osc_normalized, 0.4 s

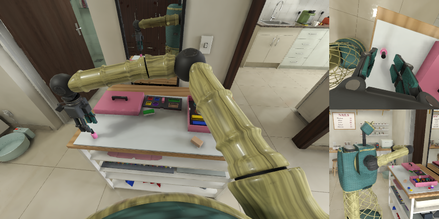R 607 320 114, -1 -1 -100, 98 -22 -1, 46. Base. Head -7 43. Camera 133 -10 617, 73 -9 -68, -12 -99 0

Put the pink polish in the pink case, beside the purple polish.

[-0.004, 0.013, -0.115, 0.000, 0.000, 0.000, 0.18, 0.000, 0.000, 0.000, 0.000, 0.000]
